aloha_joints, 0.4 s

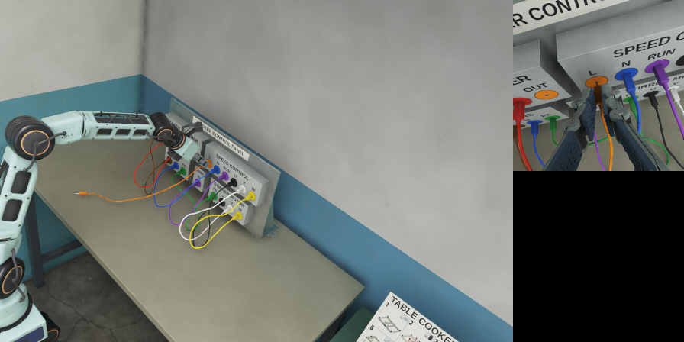R joints -30 22 -39 85 26 34 -17, 722 8 207, 70 0 -71, 0 -100 1, 10. Torso joints 150. Base. Camera -175 -845 1072, 68 47 -57, 66 -72 20
[-0.520, 0.391, -0.679, 1.481, 0.459, 0.595, -0.305, 0.07, 0.150, 0.000, 0.000, 0.000]

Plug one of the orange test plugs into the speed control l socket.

[-0.478, 0.444, -0.650, 1.426, 0.495, 0.578, -0.323, 0.00, 0.150, 0.000, 0.000, 0.000]
